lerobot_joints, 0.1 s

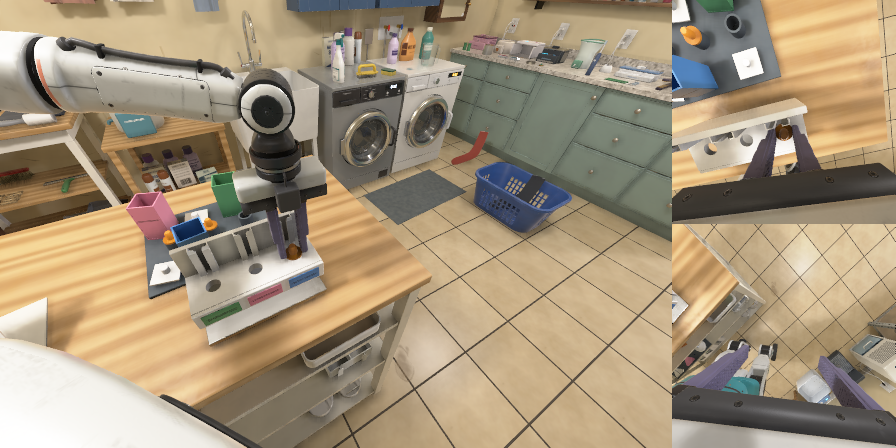R joints -15 137 43 104 -41 94 -139, 359 -256 323, 0 0 -100, 0 -100 0, 128. L joints 119 51 -118 113 105 -79 103, 415 234 104, 0 0 -100, 72 -70 0, 30. Torso joints 374. Head 23 43. Camera 146 32 468, 67 28 -68, 39 -92 0
{"right_j1.pos": -14.8, "right_j2.pos": 137.4, "right_j3.pos": 43.0, "right_j4.pos": 104.3, "right_j5.pos": -41.0, "right_j6.pos": 94.3, "right_j7.pos": -139.0, "right_grip.pos": 100, "left_j1.pos": 119.3, "left_j2.pos": 50.9, "left_j3.pos": -117.5, "left_j4.pos": 113.4, "left_j5.pos": 105.2, "left_j6.pos": -79.4, "left_j7.pos": 102.6, "left_grip.pos": 23, "t1.pos": 374.2, "pan.pos": 22.8, "tilt.pos": 43.1}

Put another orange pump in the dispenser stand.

{"right_j1.pos": -14.8, "right_j2.pos": 137.3, "right_j3.pos": 43.0, "right_j4.pos": 104.3, "right_j5.pos": -41.0, "right_j6.pos": 94.3, "right_j7.pos": -139.0, "right_grip.pos": 100, "left_j1.pos": 120.0, "left_j2.pos": 51.0, "left_j3.pos": -116.9, "left_j4.pos": 113.2, "left_j5.pos": 106.1, "left_j6.pos": -80.4, "left_j7.pos": 102.4, "left_grip.pos": 23, "t1.pos": 374.3, "pan.pos": 22.9, "tilt.pos": 43.1}
